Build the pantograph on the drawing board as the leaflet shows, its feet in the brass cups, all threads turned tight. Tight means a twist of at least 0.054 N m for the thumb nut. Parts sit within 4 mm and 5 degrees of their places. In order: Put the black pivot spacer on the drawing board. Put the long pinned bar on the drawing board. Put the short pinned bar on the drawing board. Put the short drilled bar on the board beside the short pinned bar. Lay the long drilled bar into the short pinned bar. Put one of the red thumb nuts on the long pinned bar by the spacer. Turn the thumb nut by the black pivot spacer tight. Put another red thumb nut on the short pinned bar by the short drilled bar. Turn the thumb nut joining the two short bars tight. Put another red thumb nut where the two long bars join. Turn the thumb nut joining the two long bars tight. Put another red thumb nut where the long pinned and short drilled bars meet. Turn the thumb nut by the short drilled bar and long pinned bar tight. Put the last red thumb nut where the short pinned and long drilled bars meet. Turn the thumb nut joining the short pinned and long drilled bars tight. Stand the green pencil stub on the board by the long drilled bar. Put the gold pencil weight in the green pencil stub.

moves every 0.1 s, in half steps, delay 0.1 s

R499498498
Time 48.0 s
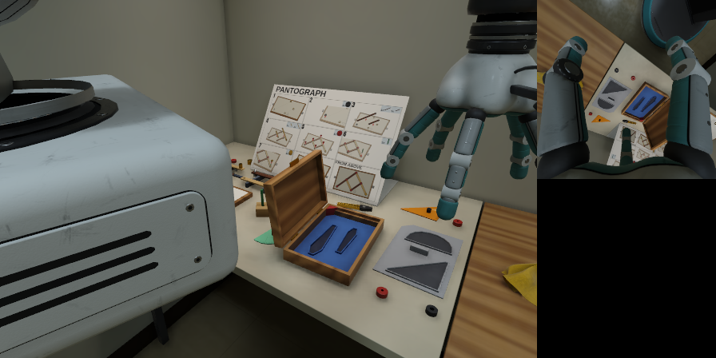C525 R560545337500600500446500584158t500410647i585472647m553573647r447573647l415472647e497408307

Ri502499499l498499499
Ri510497495l490497495
Ri519494490l481494490
Ri518494489l482494489
Ri517495487l483495487
hold
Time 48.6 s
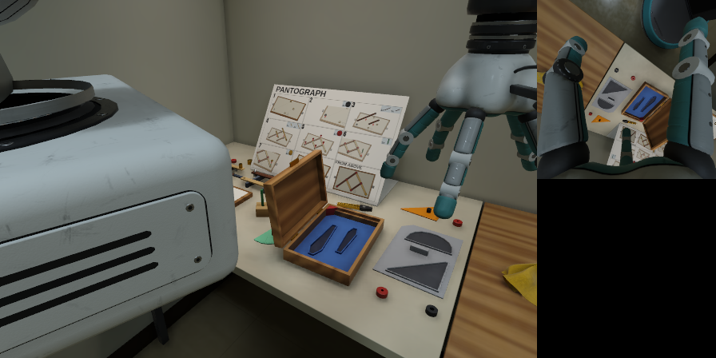C525 R560545337500600500446500584158t500410647i604466637m553573647r447573647l396466637e497408307

Ri509497492l491497492
hold
Ri504498496l496498496
R499490496t500504500m498497500r502497500
R499476496t500507500m496494500r504494500
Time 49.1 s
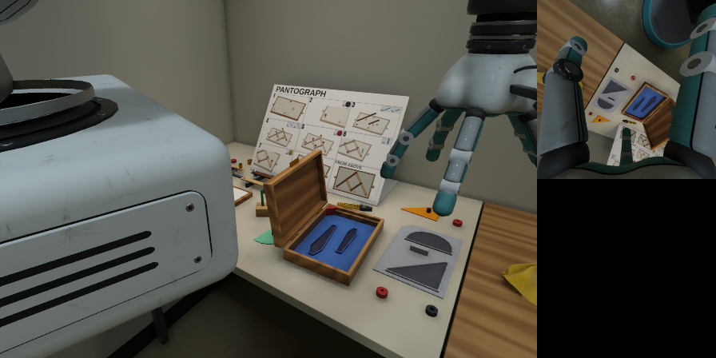C525 R560545337500600500446500584158t500410647i612463630m553573647r447573647l388463630e497408307

R499470498t500510500i501500499m494492500r506492500l499500499
R500476500t500510500m494492500r506492500
R500486500t500508500m494492500r506492500
R503494500t500506500m494492500r506492500
R504496502t500505500m494491500r506491500
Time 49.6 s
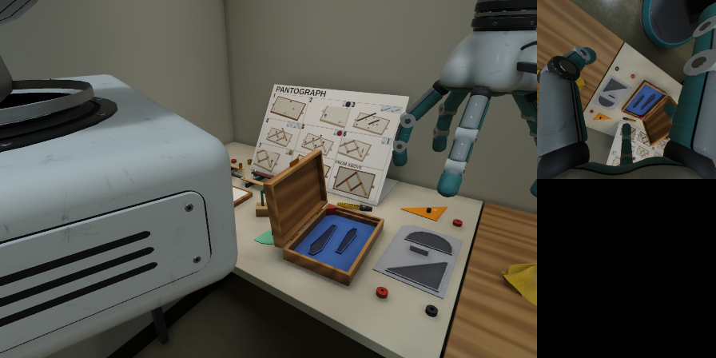C525 R560540337500600500446500584133t500425647i613463629m544560647r456560647l387463629e494406306

R502498503500498500500t500506500m494491500r506491500
R502498503t500507500m494491500r506491500
R502500503502498499500t500507500m493491500r507491500
R504500505t500508500m493491500r507491500
R506498505500498500500t500508500m493491500r507491500
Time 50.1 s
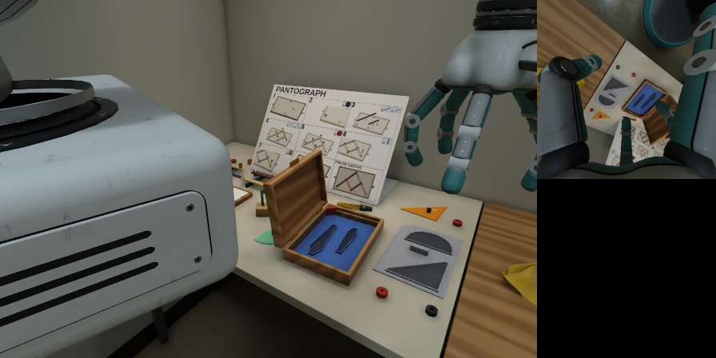C525 R561540339500600500445500583104t500435647i613463629m534547647r466547647l387463629e495406307

R509498508t500508500m493491500r507491500
R509498508500498500500t500508500m493491500r507491500
R508498507500496500500t500509500m493491500r507491500
R508498507t500510500m493490500r507490500
R509498508500498500500t500510500m493490500r507490500
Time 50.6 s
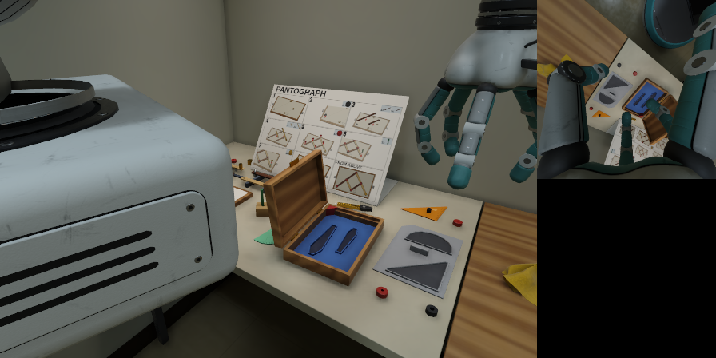C525 R564539342500600500442500582073t500449647i613463629m524533647r476533647l387463629e496408308

R507498510500498500500t500511499m493490499r507490499
R507498510502496499500t500511499
R509498508t500511500m497495500r503495500
R509500508500498500500t500511500m497496500r503496500
R509500508500498500500t500511500
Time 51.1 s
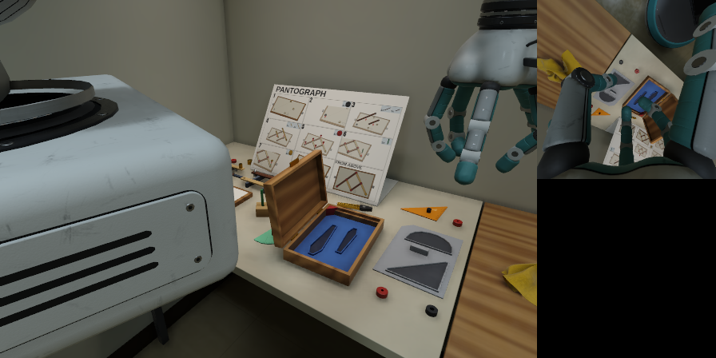C525 R566539345500600500441500581043t500466647i613463629m516522647r484522647l387463629e498409309

R509510508t500504499i499500501m497496499r503496499l501500501
R506524508501498502500t500514493i496501504m491488493r509488493l504501504
R507546510501496502500t500502500i500500501m500500501r500500501l500500501
R509566508t500503499i499500500m499498499r501498499l501500500
R509582508t500509496i498501502m496494496r504494496l502501502
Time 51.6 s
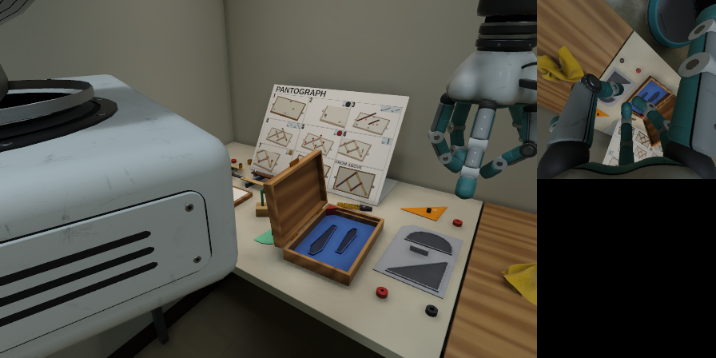C525 R569547348499600500439500579023t500478644i612464630m511515645r489515645l388464630e503413313

R509588508500498497500t500498502i502500498m503504501r497504501l498500498
R509590508500496497500m504506503r496506503
R506590505
R506590505500498500500
R505590506
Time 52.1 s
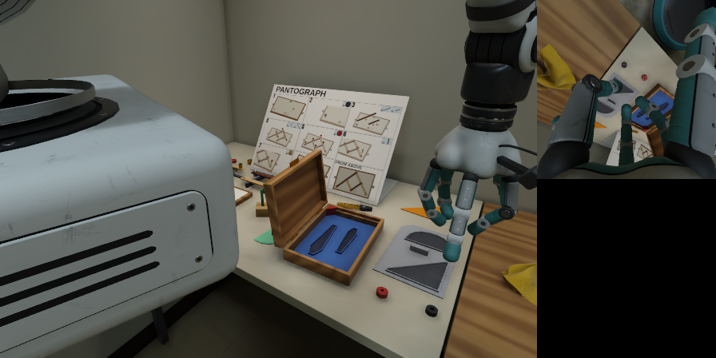C525 R571572350500600500437500578031t500476646i610465632m514519646r486519646l390465632e516426320

R505590506502498499500
R504590505
R502590503
R501588502
R501582502
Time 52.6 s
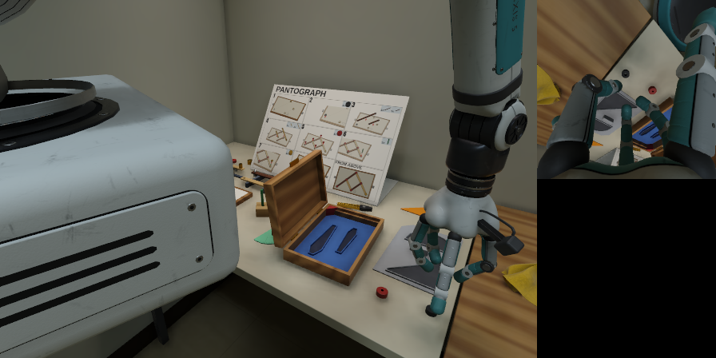C525 R572597352499600500436500577032t500476647i610465632m514519646r486519646l390465632e527444327

R500574500
R500556500
R500536497502498499500
R500520497
R499510498
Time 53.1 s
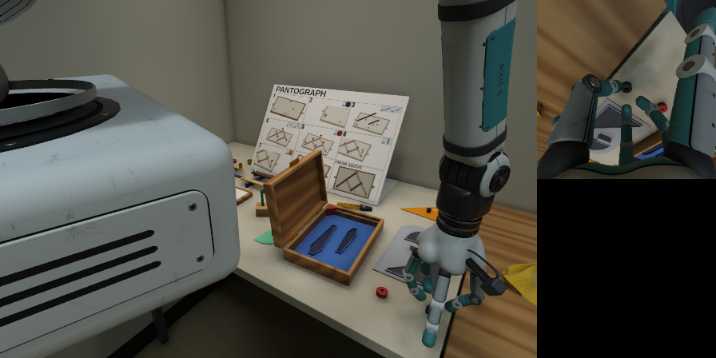C525 R573613353500600500436499576032t500476647i610465632m514519646r486519646l390465632e532458330

R499504498
hold
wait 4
R498498497
hold
hold
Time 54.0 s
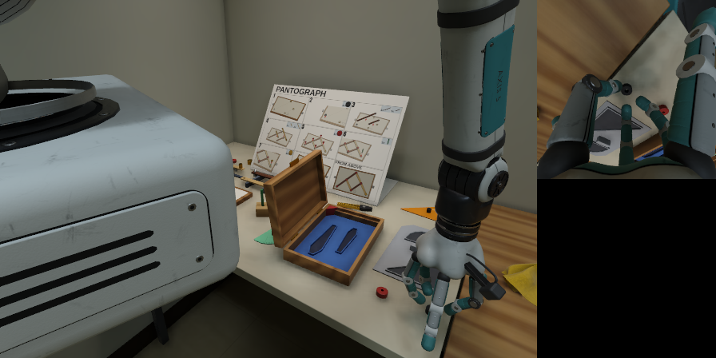C525 R573614353500600501435500576032t500476647i610465632m514519646r486519646l390465632e533460330

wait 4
R500500497
R502504499
R502508499
R500510500
R500510500
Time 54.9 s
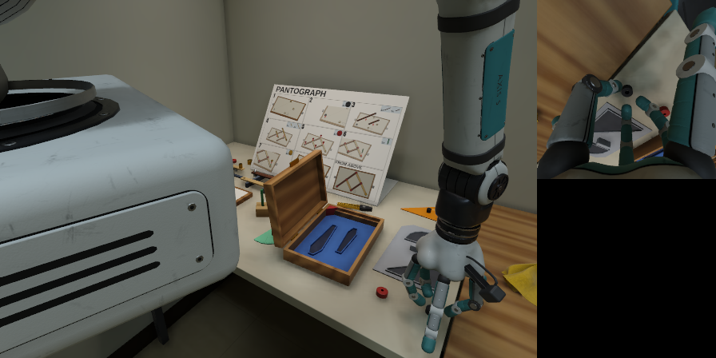C525 R573615353500600501435499576032t500476647i610465632m514519646r486519646l390465632e533461330

R500510500
R499510498
R499510498
R499510498
R499510498
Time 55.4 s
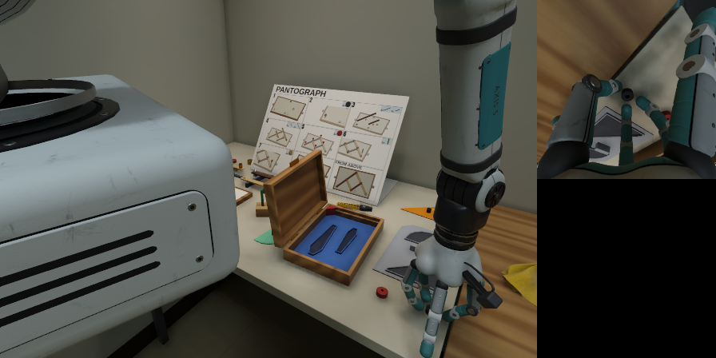C525 R573618353500600501435499576032t500476647i610465632m514519646r486519646l390465632e534464330

R500508497
R499498498
hold
hold
hold
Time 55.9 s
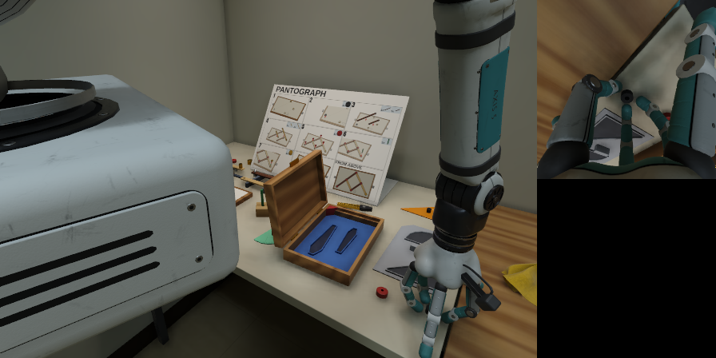C525 R573619353500600501435500576032t500476646i610465632m514519647r486519647l390465632e534465331

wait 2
R500498497t500500501m500499500r500499500
Rt500504500m498496500r502496500
Rt500507500m495494500r504494500
Rt500510500m494492500r506492500
Rt500502499m499498499r501498499
R499498498t500505497i501499499m497496497r503496497l499499499
Rt500507496i497501502m496495496r504494496l503501502
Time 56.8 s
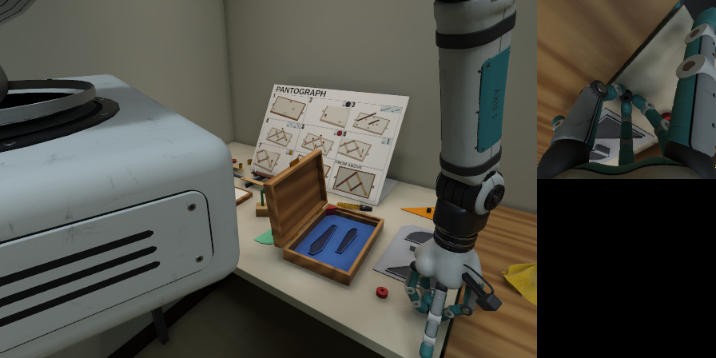C525 R573619353500600501435500576017t500484647i610465632m510513647r490513647l390465632e534465331

Ri494502505r504495498l506502505
Ri494502505l506502505
Ri494502505m497496498l506502505
Ri494502505r504495497l506502505
Ri496501503l504501503
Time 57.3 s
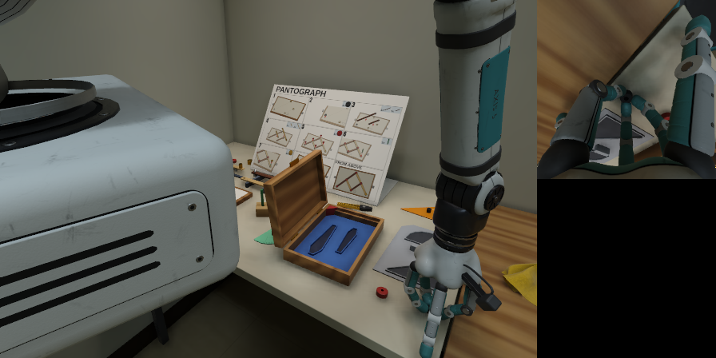C525 R573619353500600501435500576015t500485646i604466637m509513646r490513646l396466637e534465331

R499496498
R499484498499502498500
R496466498
R481440502498500501500
R461420504
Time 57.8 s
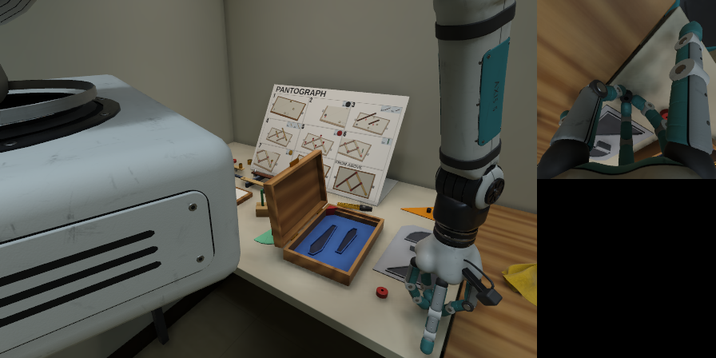C525 R573616353501600500436500577015t500485646i600468640m509513646r490513646l400468640e533461330

R433416507500498500500
R408426511
R389450515500496500500
R380474517500494503500
R378492516500494503500
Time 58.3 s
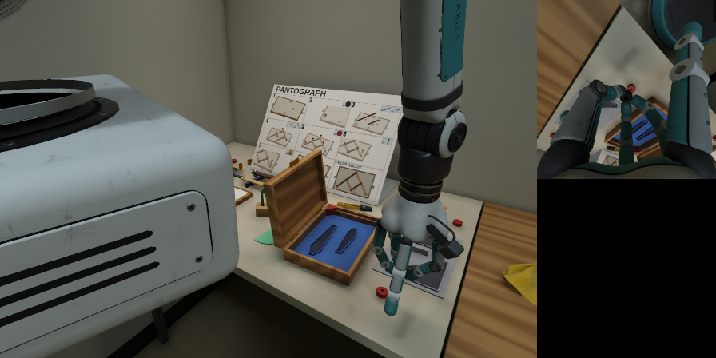C525 R553597356501600500435501576015t500485646i600468640m509513646r490512646l400468640e521440333

R378498516500494500500
R378498516500494500500
R378498516501494502500
R376498515501494502500
R376498515501494502500
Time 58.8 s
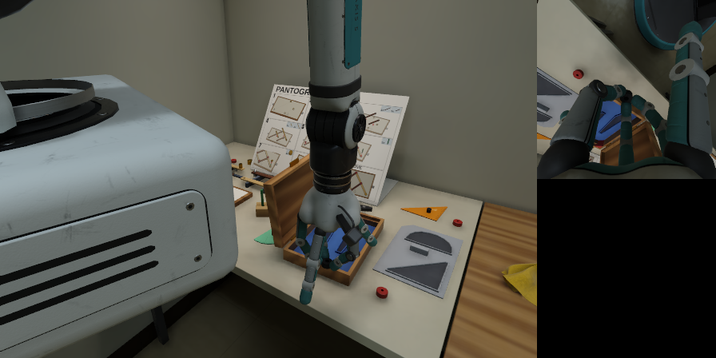C525 R520596361501600500430501572015t500485646i600468640m509513646r490512646l400468640e505434344

R376500515501494502500r505495496
R378500516500494500500
R378498516498494501500
R378498516
R379498518500496500500
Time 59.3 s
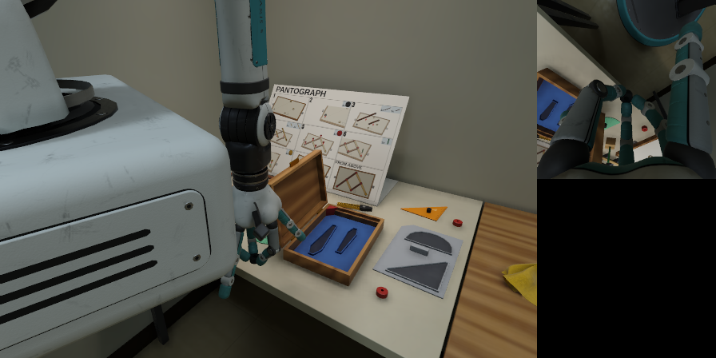C525 R487596365500600500426500568015t500485646i600467640m510512646r491512646l400468640e483432355

R379498518500494500500
R378496521500494500500
R380496522501496502500
R391494521501496502500
R409494518
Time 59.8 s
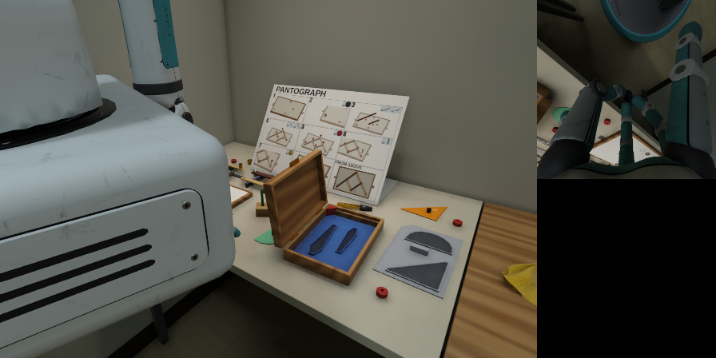C525 R454597369500600500424501565015t500485646i600467640m510512646r491512646l400468640e455433360

R436498515500498500500
R461502511
R483500508
R495498504
hold
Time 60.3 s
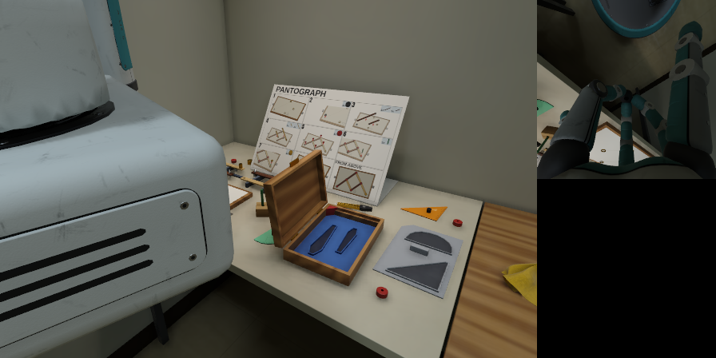C525 R439597372500600500423500563015t500485646i600467640m510512646r491512646l400468640e442433359

hold
hold
B501504500
B502512500
B504520500
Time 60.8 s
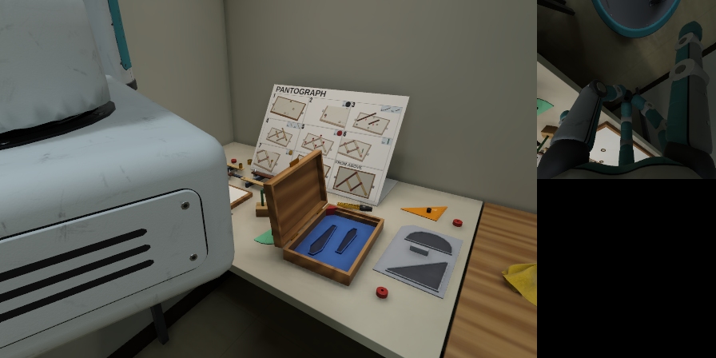C525 R438597372500600500423500563015t500485646i600467640m510512646r491512646l400468640e442433360

B505528500
B506536500
B508543500
B509548500
B510553500
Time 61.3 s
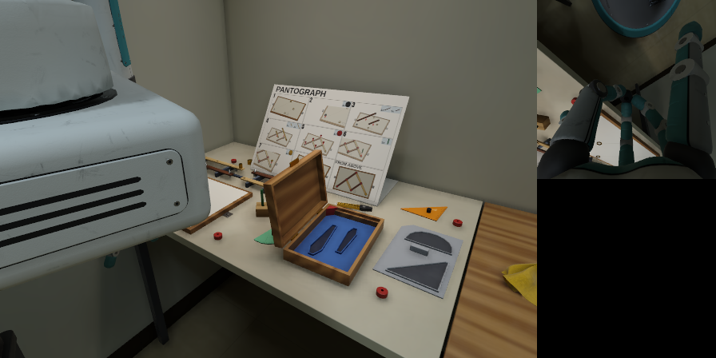C525 R432597388500600500423500563015t500485646i600467640m510512646r491512646l400468640e435434375

B510557501
B511560501
B511562500
B511563500
B511562500
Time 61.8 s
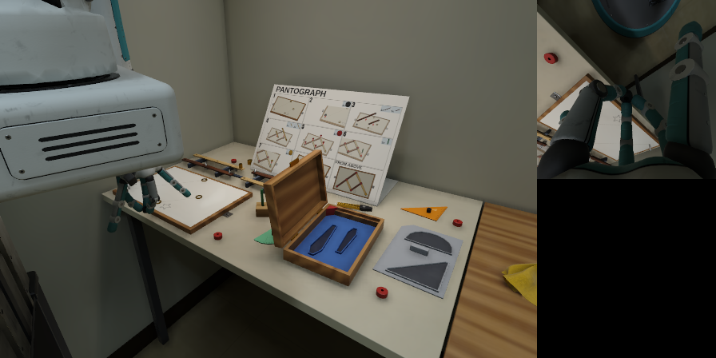C525 R420597417500600500423500563015t500485646i600467640m510512646r491512646l400468640e423433404

B511559500
B511556500
B510552500
B509548500
B507542501
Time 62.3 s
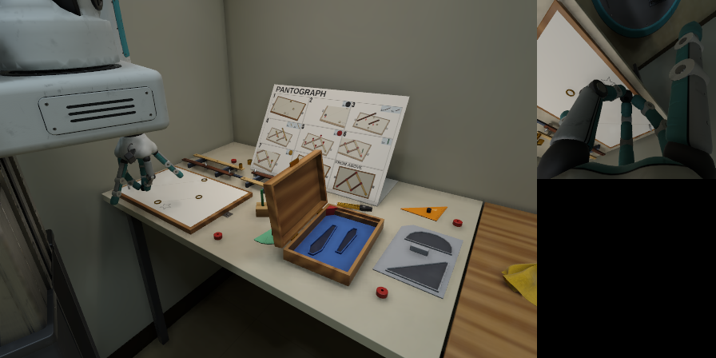C525 R408597447500600500422500563015t500485646i600467640m510512646r491512646l400468640e411433433

Rm496497498r503496497 B506534501
B505526500
B504519500
B502511500
hold
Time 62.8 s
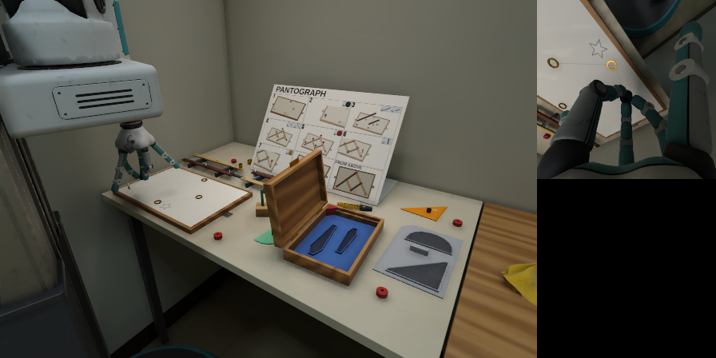C525 R401597463500600500422500563015t500485646i600467640m509513646r490513646l400468640e405433449

hold
hold
hold
hold
R500486500
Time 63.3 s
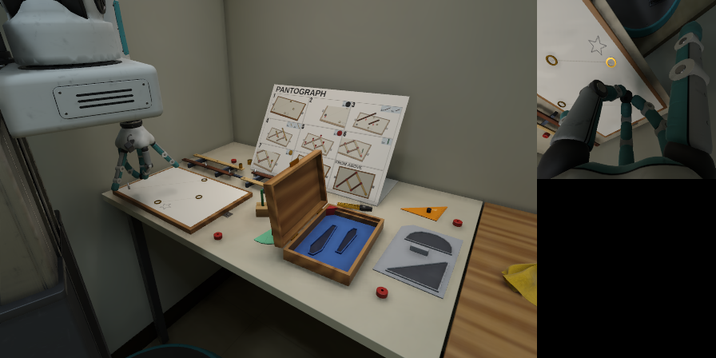C525 R401597463500600500422500563015t500485646i600467640m509513646r490513646l400468640e404433450

R499474498
R490472507
R476478518
R456486535
R441496548
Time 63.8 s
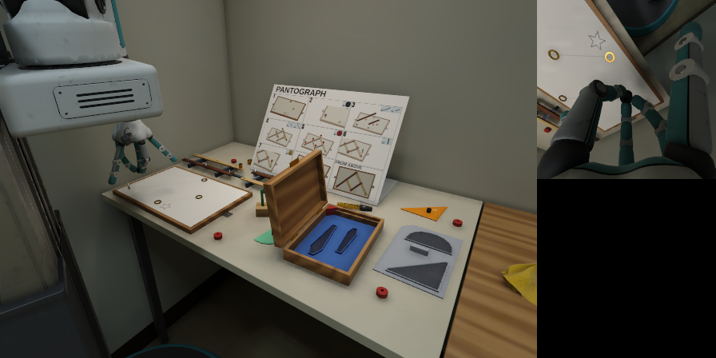C525 R398592465500600500422500563015t500485646i600467640m509513646r490513646l400468640e403429447

R432510556
R433522554
R448536544
R464542529
R481534514
